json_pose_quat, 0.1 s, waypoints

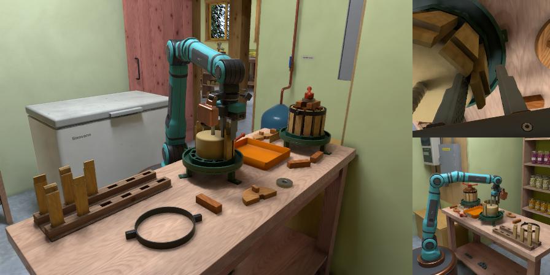R 669 298 174, 0 1 -100, 64 77 1, 34. Base. Camera 1661 273 500, -95 -5 -32, -6 100 0
{"arm": {"position": [0.669, 0.298, 0.174], "rotation": [0.001, 0.339, 0.941, 0.003], "gripper": 0.034}, "base": [0.000, 0.000, 0.000]}

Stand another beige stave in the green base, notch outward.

{"arm": {"position": [0.670, 0.298, 0.193], "rotation": [0.001, 0.347, 0.938, 0.003]}}
